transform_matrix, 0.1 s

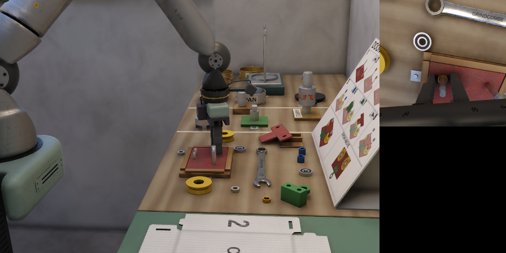R 282 -427 29, 0 0 -100, -97 -26 0, 27. Camera -811 -531 459, 94 14 -32, 14 -99 -4
matrix: 0.259 -0.966 0.000 0.282 -0.966 -0.259 0.001 -0.427 -0.001 0.000 -1.000 0.029; gripper: 0.027

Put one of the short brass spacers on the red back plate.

matrix: 0.259 -0.966 0.001 0.282 -0.966 -0.259 -0.001 -0.427 0.001 -0.001 -1.000 0.047
